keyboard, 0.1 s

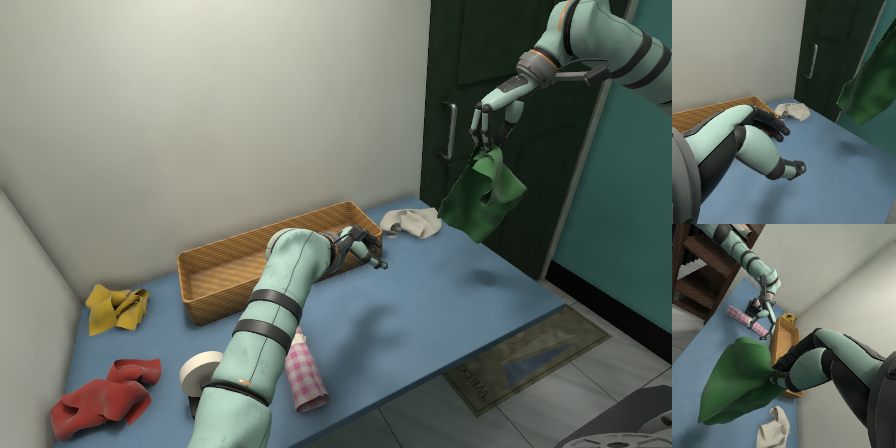R 244 248 576, -8 100 -1, -99 -8 -8, 0, tips 12 30 105, 17 41 105, 4 42 105. L 44 415 507, 75 66 12, 14 2 -99, 41, tips 12 -13 104, 18 -66 105, 3 -66 105. Base. Camera 1370, -5 56 83, 100 8 0

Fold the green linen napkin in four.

L> d1 r5 w1 i1 e2 j1 x1
